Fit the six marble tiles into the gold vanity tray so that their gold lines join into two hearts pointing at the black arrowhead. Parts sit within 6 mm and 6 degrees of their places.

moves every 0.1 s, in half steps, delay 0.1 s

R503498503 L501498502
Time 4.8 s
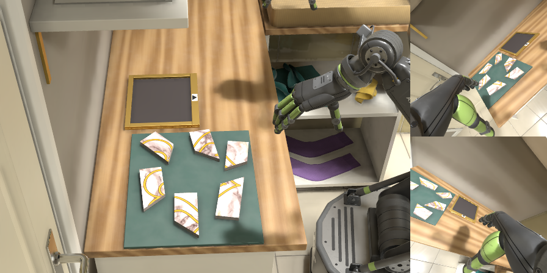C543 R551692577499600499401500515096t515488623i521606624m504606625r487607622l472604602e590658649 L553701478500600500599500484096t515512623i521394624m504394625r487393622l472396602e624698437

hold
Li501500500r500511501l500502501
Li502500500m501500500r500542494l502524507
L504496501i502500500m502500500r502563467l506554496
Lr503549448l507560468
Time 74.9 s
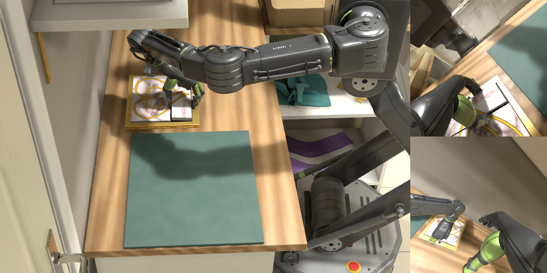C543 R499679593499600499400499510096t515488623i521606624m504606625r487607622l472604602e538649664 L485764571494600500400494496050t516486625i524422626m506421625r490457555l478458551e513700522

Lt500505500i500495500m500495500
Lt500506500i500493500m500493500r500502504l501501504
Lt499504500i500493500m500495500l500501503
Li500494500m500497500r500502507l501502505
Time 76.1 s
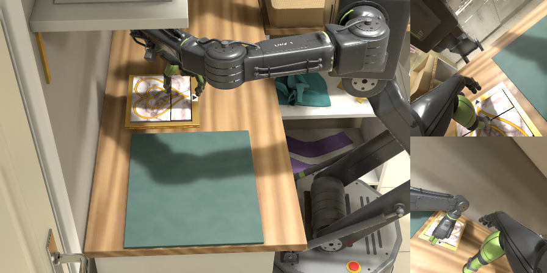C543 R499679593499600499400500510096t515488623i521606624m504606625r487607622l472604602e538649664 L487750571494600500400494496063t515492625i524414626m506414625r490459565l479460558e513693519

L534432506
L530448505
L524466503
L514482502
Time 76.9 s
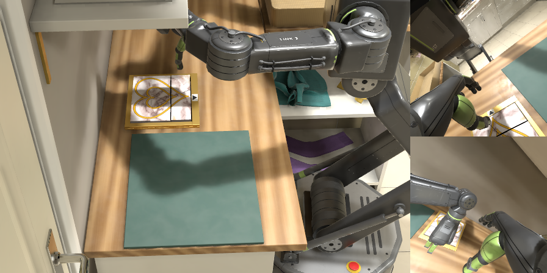C543 R498679593499600499400499510096t515488623i521606624m504606625r487607622l472604602e538649664 L495734572494600500400494496063t515492625i524414625m506414625r490460566l478461559e514685514

hold
hold
hold
hold
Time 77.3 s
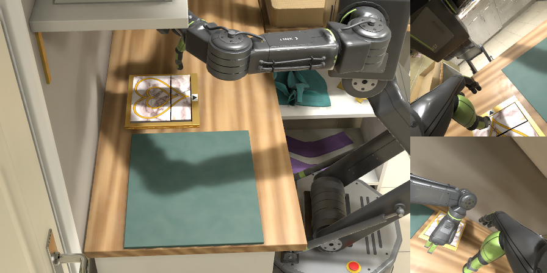C543 R499679593499600499400499510096t515488623i521606624m504606625r487607622l472604602e538649664 L495734572494600500400494496063t515492625i524414625m506414625r490460566l478461559e514685514

hold
hold
hold
hold
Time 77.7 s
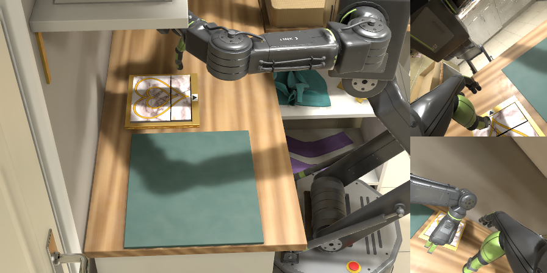C543 R499679593499600499400499510096t515488623i521606624m504606625r487607622l472604602e538649664 L495734572494600500400494496063t515492625i524414625m506414625r490460566l478461559e514685514

done
